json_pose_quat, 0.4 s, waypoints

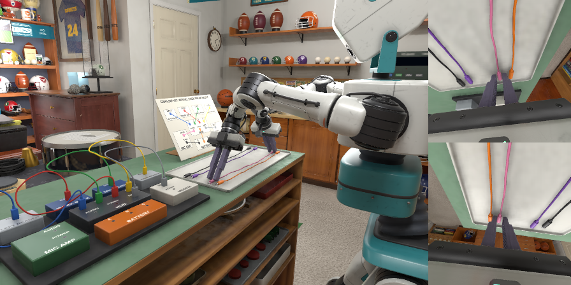R 510 -355 24, -2 -59 -81, 100 -3 0, 15. L 535 124 24, 0 58 -81, -100 0 0, 15. Base. Camera 5 927 380, 53 -81 -23, -83 -55 1
{"right": {"position": [0.510, -0.355, 0.024], "rotation": [0.216, 0.681, 0.663, -0.224], "gripper": 0.015}, "left": {"position": [0.535, 0.124, 0.024], "rotation": [0.217, -0.671, 0.675, 0.217], "gripper": 0.015}, "base": [0.000, 0.000, 0.000]}

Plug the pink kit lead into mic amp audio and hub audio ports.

{"right": {"position": [0.510, -0.355, 0.018], "rotation": [0.216, 0.681, 0.663, -0.223]}, "left": {"position": [0.535, 0.124, 0.018], "rotation": [0.217, -0.671, 0.676, 0.215]}}
